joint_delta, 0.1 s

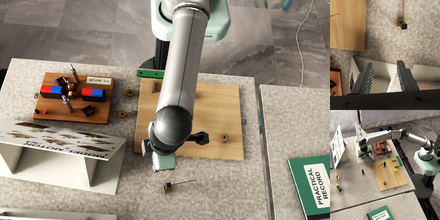R joints 4 48 -10 53 1 78 72, 700 -122 196, 0 -12 -99, 99 12 -2, 39. Torso joints 486. Base. Camera 911 -154 923, -43 8 -90, 5 100 6

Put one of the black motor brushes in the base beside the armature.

R508594530337538571505500 B500500500
